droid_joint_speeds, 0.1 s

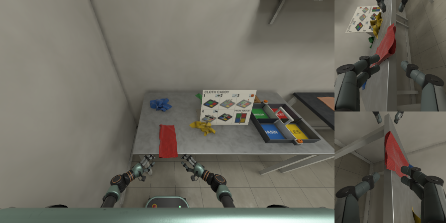R joints -19 6 74 105 -50 -105, 382 -110 819, 62 73 -28, 40 0 92, 42, tips 0 -30 145, 12 29 147, -12 29 147. L joints -19 4 74 104 -49 -105, 381 98 819, 62 -73 -27, -40 0 -92, 42, tips 0 30 146, 12 -29 146, -12 -29 147. Torso joints 851. Base. Head 0 49. Camera 130 0 1610, 66 0 -75, 0 -100 0

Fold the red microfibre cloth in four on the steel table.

[0.14, -0.04, -0.58, 0.48, -0.26, -0.85, 0.67, 0.000, 0.000, 0.000, 0.000, 0.000, 0.000, 0.000, 0.000, 0.000, 0.14, -0.04, -0.56, 0.51, -0.24, -0.86, 0.67, 0.000, 0.000, 0.000, 0.000, 0.000, 0.000, 0.000, 0.000, 0.000, 0.001, 0.000, 0.000, 0.00, 0.00, 0.00]
